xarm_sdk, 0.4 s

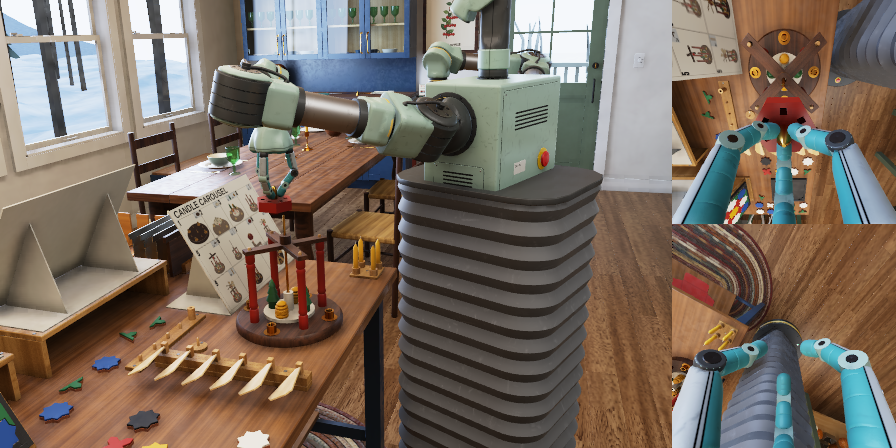R 389 -351 356, 0 0 -100, -90 -43 0, 44, tips 0 -30 146, 26 15 147, -26 15 147. L 369 325 343, 1 0 -100, -60 -80 -1, 10, tips 0 13 146, 12 -7 146, -10 -6 146. Base. Camera -618 1187 672, 65 -70 -30, -74 -67 -3
right.set_servo_cartesian([388.5, -351.0, 355.8, 179.9, 0.1, -64.6])
right.set_gripper_position(262)
right.move_thumb(0.0, -29.7, 146.4)
right.move_index(26.0, 14.8, 146.9)
right.move_middle(-26.1, 14.8, 146.9)
left.set_servo_cartesian([368.9, 325.1, 343.1, -179.6, -0.2, -36.8])
left.set_gripper_position(60)
left.move_thumb(0.0, 13.5, 145.8)
left.move_index(11.8, -6.9, 145.7)
left.move_middle(-10.5, -5.9, 146.4)
base.move(0.0, 0.0, 0.0)

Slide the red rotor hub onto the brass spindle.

right.set_servo_cartesian([388.6, -350.3, 355.9, 179.9, 0.1, -64.6])
right.set_gripper_position(263)
right.move_thumb(0.0, -30.3, 146.3)
right.move_index(26.0, 14.5, 146.1)
right.move_middle(-26.2, 14.8, 146.8)
left.set_servo_cartesian([366.7, 323.0, 336.9, -180.2, -0.4, -36.8])
left.set_gripper_position(0)
left.move_thumb(0.0, -0.2, 139.0)
left.move_index(-4.3, 1.6, 135.5)
left.move_middle(7.0, 4.4, 135.0)
base.move(0.0, -0.2, 0.0)
